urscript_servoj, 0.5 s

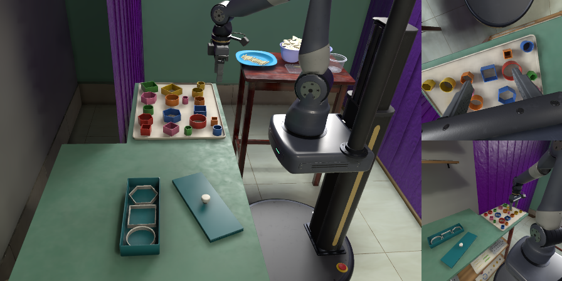R joints 32 15 103 0 62 -29, 356 -182 195, 0 0 -100, 4 100 0, 70. Torso joints 486. Base. Camera 581 1075 754, -14 -82 -56, -99 13 6
servoj([0.5506, 0.2563, 1.7991, -0.0018, 1.0811, -0.5075])
rq_move(93)
set_torso([0.486])
set_base([0.000, 0.000, 0.0000])

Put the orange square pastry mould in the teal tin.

servoj([0.4342, 0.4405, 1.9104, 0.0015, 0.7754, -0.3424])
rq_move(164)
